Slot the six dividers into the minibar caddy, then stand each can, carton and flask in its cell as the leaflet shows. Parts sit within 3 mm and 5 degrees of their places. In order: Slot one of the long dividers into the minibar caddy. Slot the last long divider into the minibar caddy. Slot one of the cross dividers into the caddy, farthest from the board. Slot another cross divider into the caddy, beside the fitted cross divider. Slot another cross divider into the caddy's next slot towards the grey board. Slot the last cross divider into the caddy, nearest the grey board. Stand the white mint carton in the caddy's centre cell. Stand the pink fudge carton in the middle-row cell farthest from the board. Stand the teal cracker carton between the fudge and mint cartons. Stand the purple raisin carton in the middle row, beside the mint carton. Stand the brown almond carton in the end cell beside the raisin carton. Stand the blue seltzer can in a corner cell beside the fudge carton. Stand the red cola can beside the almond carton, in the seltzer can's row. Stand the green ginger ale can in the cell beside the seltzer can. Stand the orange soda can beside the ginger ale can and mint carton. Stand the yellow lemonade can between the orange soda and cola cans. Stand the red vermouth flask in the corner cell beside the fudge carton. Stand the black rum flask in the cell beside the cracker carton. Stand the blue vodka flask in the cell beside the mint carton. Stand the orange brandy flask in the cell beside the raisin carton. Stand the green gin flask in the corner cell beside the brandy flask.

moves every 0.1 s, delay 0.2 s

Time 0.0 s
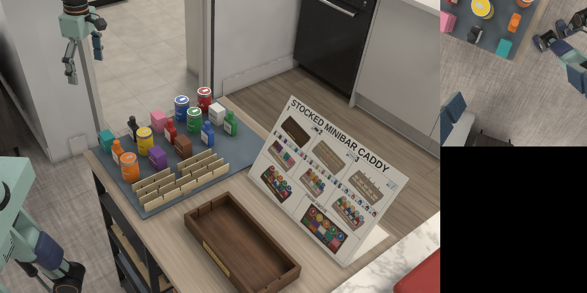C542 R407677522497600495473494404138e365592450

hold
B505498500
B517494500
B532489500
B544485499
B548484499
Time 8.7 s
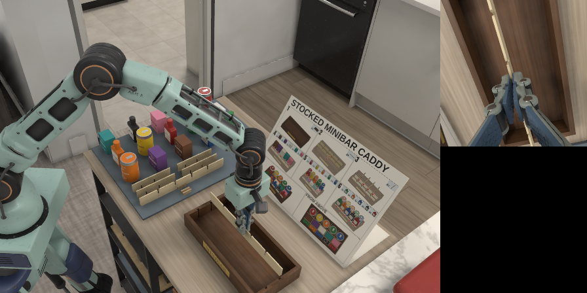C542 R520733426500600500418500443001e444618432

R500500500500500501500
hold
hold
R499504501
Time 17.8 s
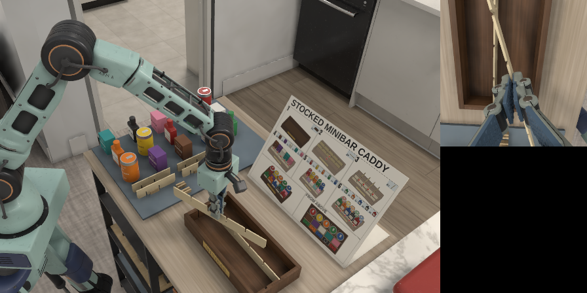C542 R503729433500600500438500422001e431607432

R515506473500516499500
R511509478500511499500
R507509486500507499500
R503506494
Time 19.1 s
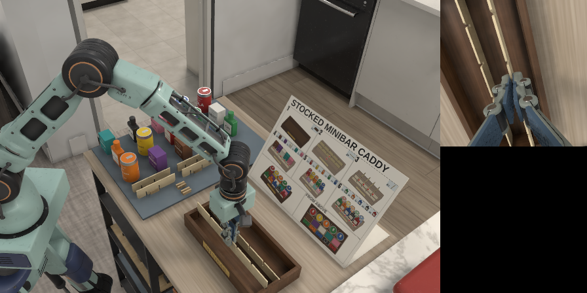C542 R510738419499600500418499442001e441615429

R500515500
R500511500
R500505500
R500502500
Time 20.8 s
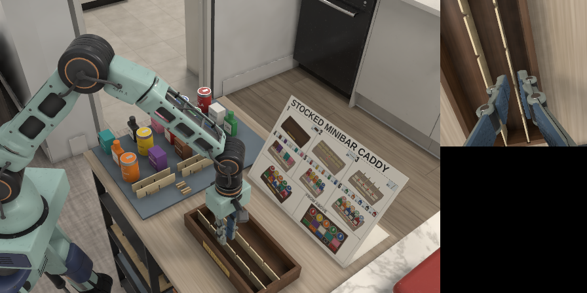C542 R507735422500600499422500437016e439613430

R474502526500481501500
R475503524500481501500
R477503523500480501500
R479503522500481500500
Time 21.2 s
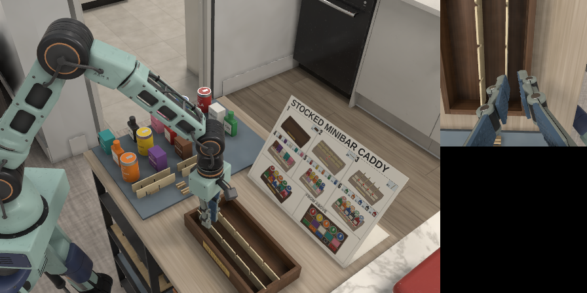C542 R496733433500600499442499419016e430606432

R479503521500481500500
R479503520501481501500
R479502520501481501500
R479503520500480500500
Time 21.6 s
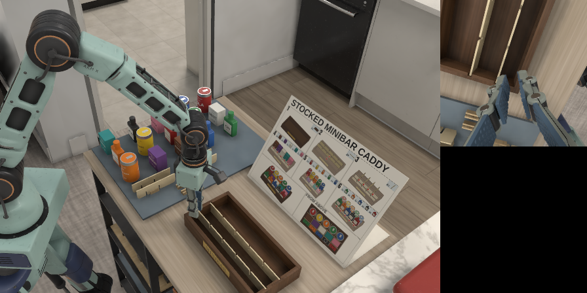C542 R487734443500600499468499405016e424603433

R479503520500481500500
R479503521500480501500
R479503521500480501500
R479503521500481500500
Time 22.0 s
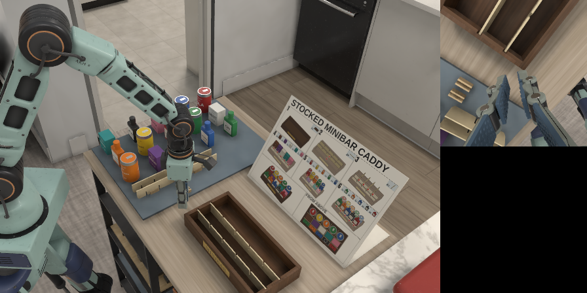C542 R477735452500600499497499400016e420601434

R478503522500481500500
R476503523500481501500
R475503524501480501500
R475503525501481500500
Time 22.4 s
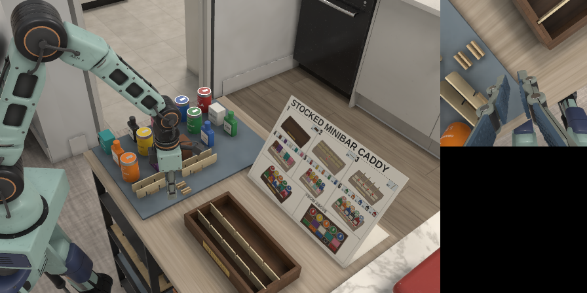C542 R468736461500600499526499403016e417599436

R474503526500482500500
R476503524500485500500
R482503517500490501500
R489502510501495501500
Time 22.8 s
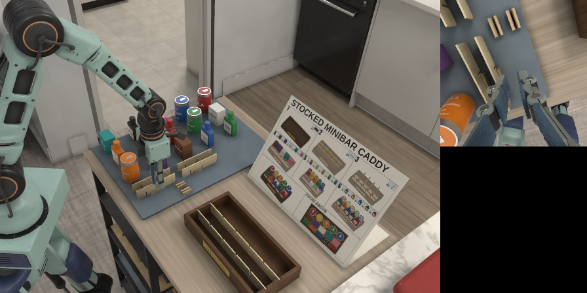C542 R457738472500600499552499414016e414599439

hold
R499500501500499500500
hold
hold
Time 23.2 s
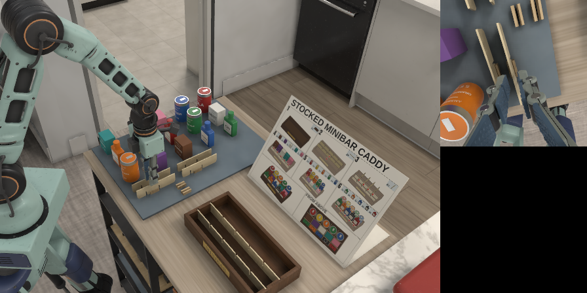C542 R453738475499600499557500418016e413598441

R500503500
R500508500
R500513500
R501515500
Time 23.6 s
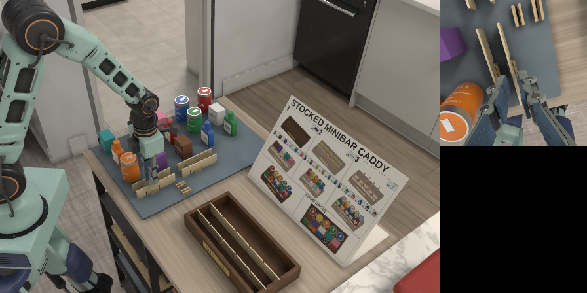C542 R453739476499600499558500418016e413599441

R500513500
R500510500
hold
hold
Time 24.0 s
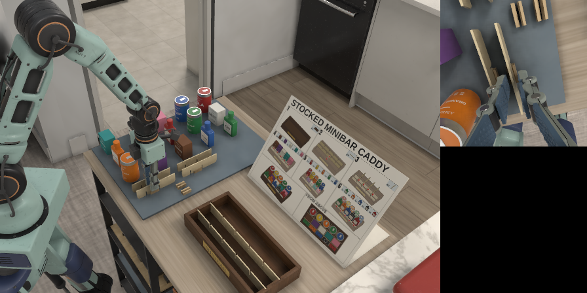C542 R453745476499600499558500418016e417601443

hold
R500500501
hold
hold
R500500500500500500484
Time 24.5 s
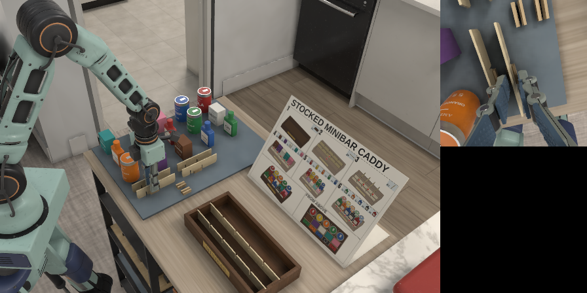C542 R453746476499600499558500418016e418602444

hold
hold
hold
hold
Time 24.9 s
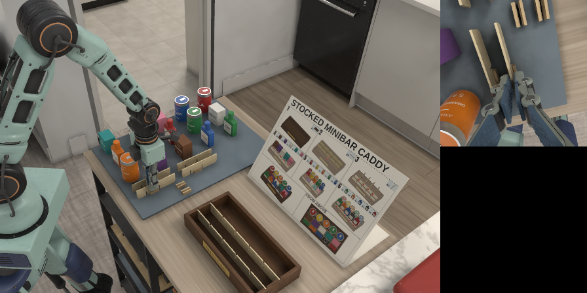C542 R453746476499600499558500418002e418602444

hold
R500496500
R500489500
R501477499
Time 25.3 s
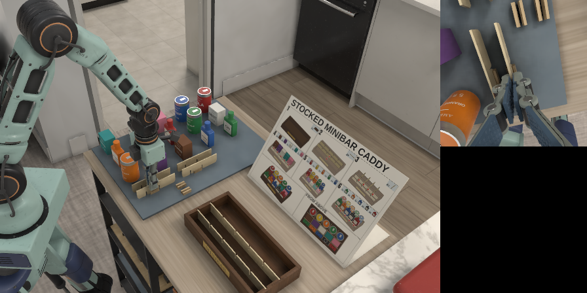C542 R453746476499600499558500418002e418602444

R503465497
R511463489
R522471478
R533482469
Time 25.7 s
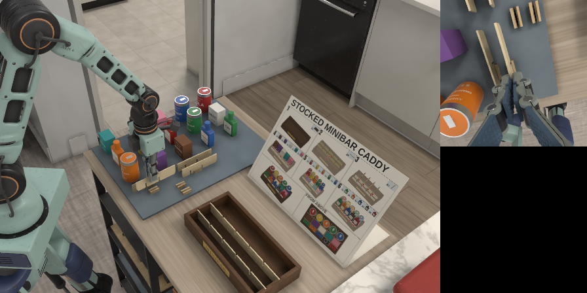C542 R454734475500600499558500418001e412598440

R537493465
R538499463
R538501463
R539501463
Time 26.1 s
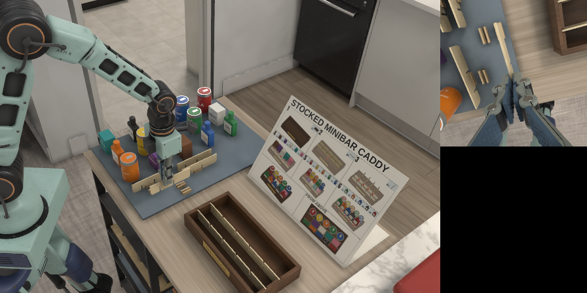C542 R468728462499600500558501418001e411596433

R539502463
R538502463
R537501464
R537501464
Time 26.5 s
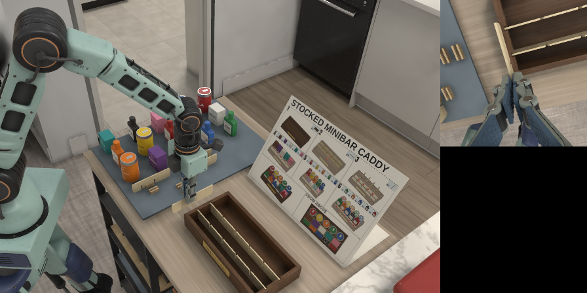C542 R485728445498600500558501418001e420600428

R538501464
R539501463
R538501464
R537501464
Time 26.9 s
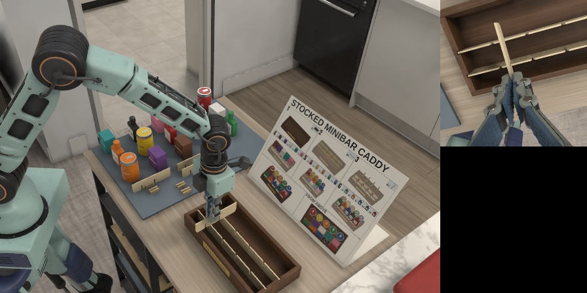C542 R501729430499600500558501418001e430606423

R538501464
R537503465
R534505467
R528508473
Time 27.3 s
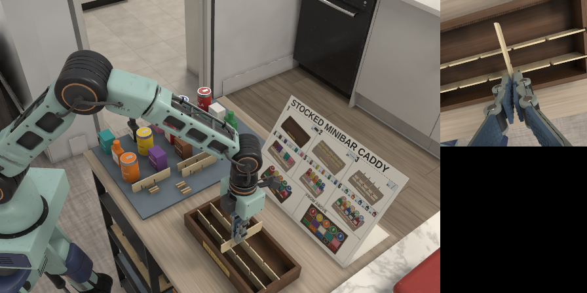C542 R517729414498600500558501419001e441614416

R517510483
R509508492
R503504498
hold
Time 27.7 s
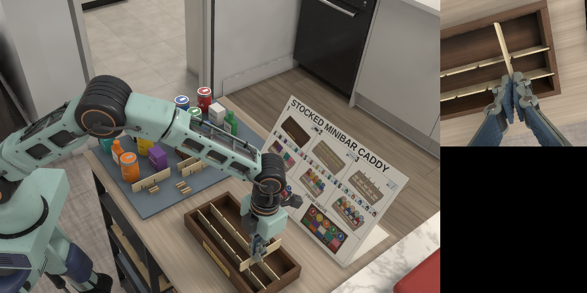C542 R527733404498600500558501418001e449624411

hold
hold
hold
R500504500500501500500
R501510500
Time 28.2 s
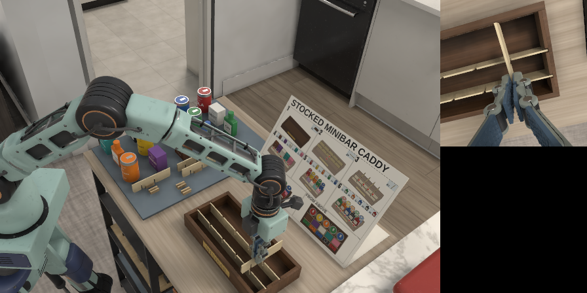C542 R528733404499600499558500418001e449625411

R501515500
R500516500
R500517500
R500517500
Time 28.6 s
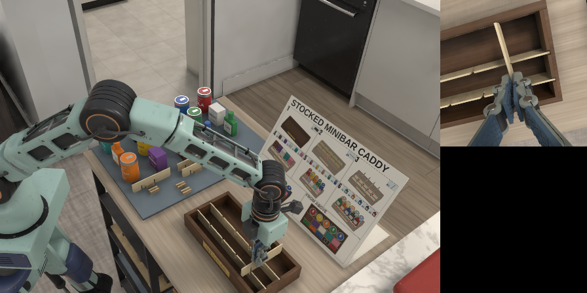C542 R528738404499600499557500418001e451626411

R500515500
R500511500
R500506501
hold
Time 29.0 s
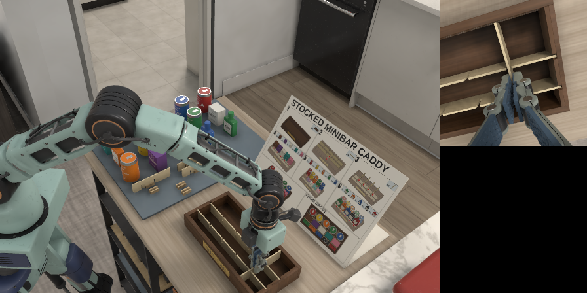C542 R528745404499600499557500418001e453629411

hold
hold
R500501500500500500510
hold
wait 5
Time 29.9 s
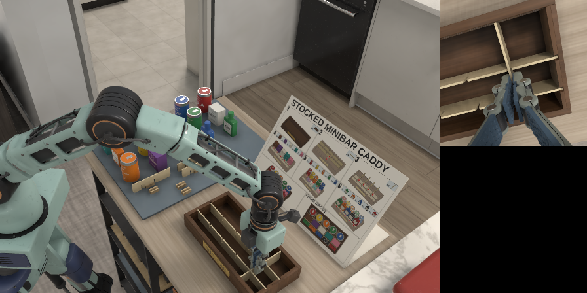C542 R528745404499600499557500418001e453630411

hold
R500498500
R500492500
R500484500
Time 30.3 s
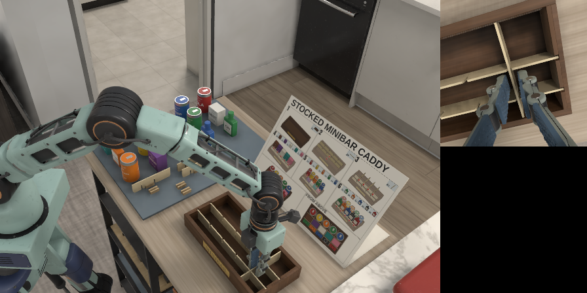C542 R528746404499600499557500418016e453630411

R499471502
R497462507
R490467522
R484479536
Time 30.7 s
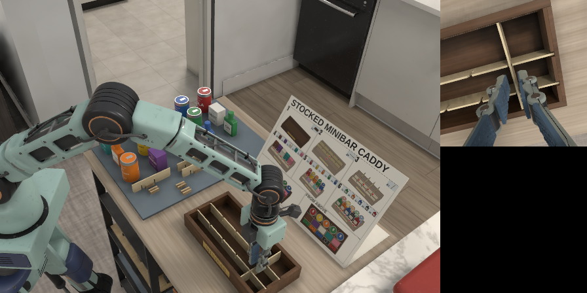C542 R528739404499600499557500418016e451627411

R481492545
R479501547e489487525
R479506547
R479506547
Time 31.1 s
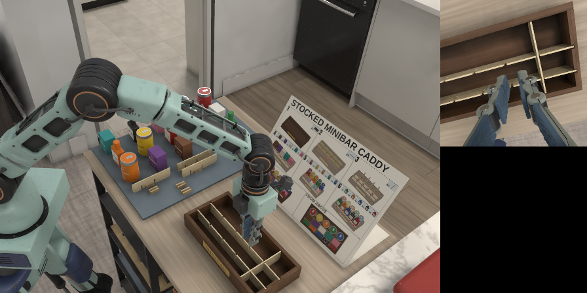C542 R522729418500600499557499418016e444618417

R479505548
R479506548
R479506548
R478506548
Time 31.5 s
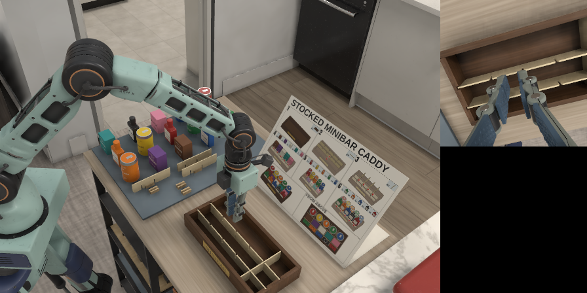C542 R513731438500600499557499418016e440614428

R478505547
R478506548
R479506548
R479506548
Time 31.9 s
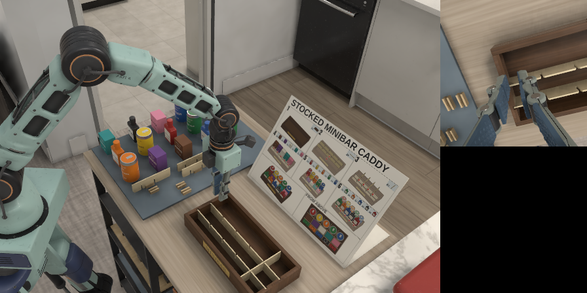C542 R503734459500600499557499418016e436612437

R479505547
R480505546
R481506544
R482505540
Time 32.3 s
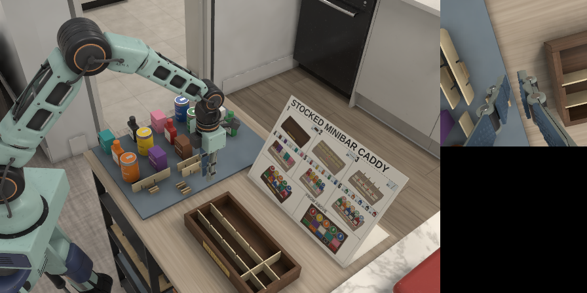C542 R494736480500600498557499418016e433613446

R487503529
R492502518
R496502508
hold
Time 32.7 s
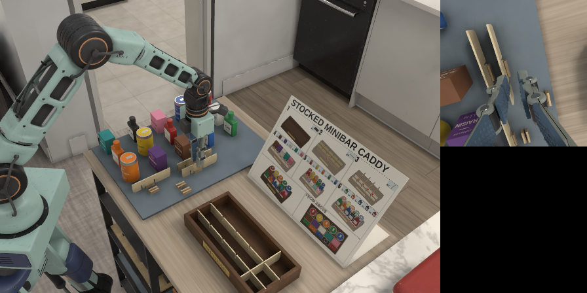C542 R487738497500600498557499418016e431615455

hold
R500499500501500500500
hold
R500501500
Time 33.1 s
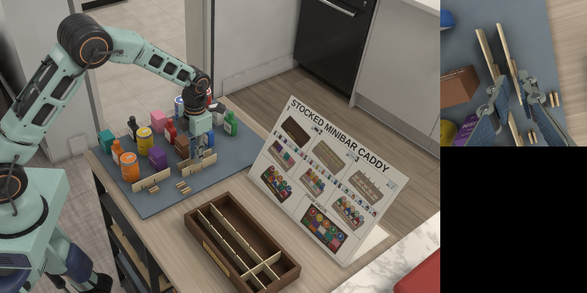C542 R486738499500600499557499418016e431615456

R500504500
R500508500
R500513500
R500516500
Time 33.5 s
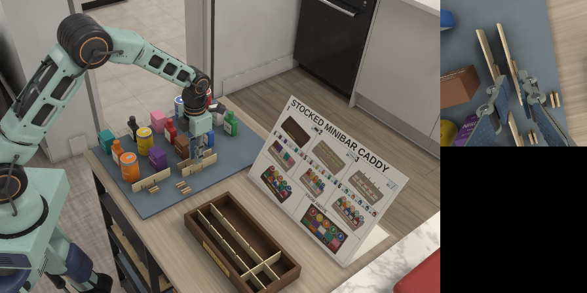C542 R486739499500600499557500418016e431615456

R500514500
R500509500501499500500
R500504500
R501501500500500500500
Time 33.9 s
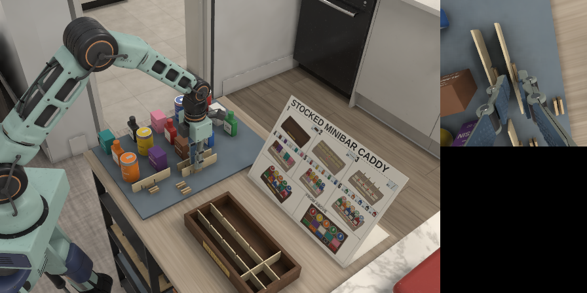C542 R486745499500600499557500418016e434618457

hold
hold
R499500500500500500484
hold
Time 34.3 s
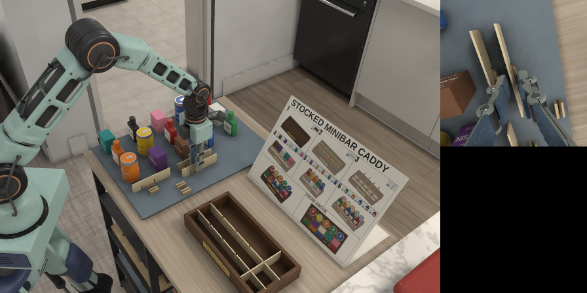C542 R486746499499600500558500418016e434618457

hold
hold
hold
hold
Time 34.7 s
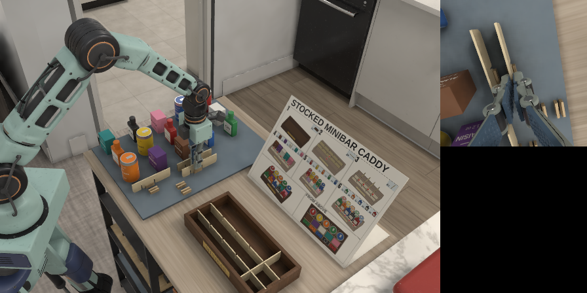C542 R486746499499600500558500418002e434618457

R500499500
R501492500
R501482499
R502468494
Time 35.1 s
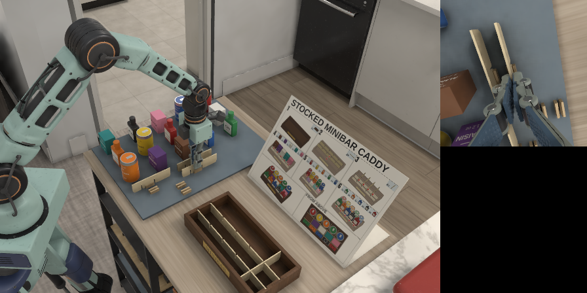C542 R486746499499600500558500418002e434618457

R505460487
R511463473
R517471460
R519484452
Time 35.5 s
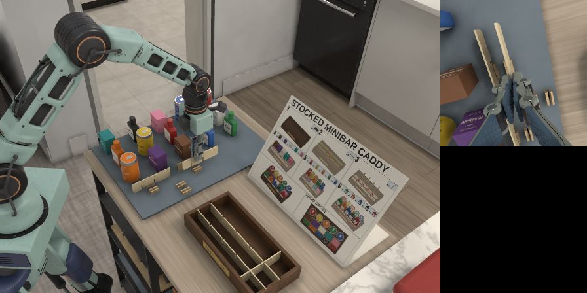C542 R487734496500600500558500418001e430613453

R520494449
R521500448
R522502447
R521504449
